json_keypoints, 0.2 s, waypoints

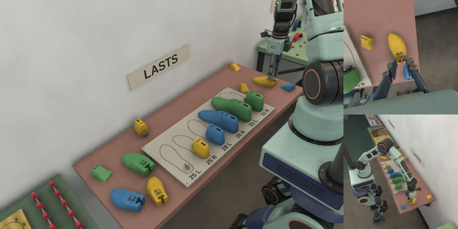R 363 -385 62, 0 0 -100, 7 -100 0, 28. Base. Camera -107 615 724, 60 -48 -64, -68 -73 -10
{"arm": {"points": [362.9, -384.3, 182.0, 361.1, -361.0, 62.0, 364.6, -408.5, 62.1]}, "base": [0.0, 0.0, 0.000]}

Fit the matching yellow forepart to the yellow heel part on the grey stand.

{"arm": {"points": [362.3, -383.8, 172.4, 360.5, -360.5, 52.3, 364.0, -408.0, 52.5]}, "base": [-0.1, -0.2, 0.000]}
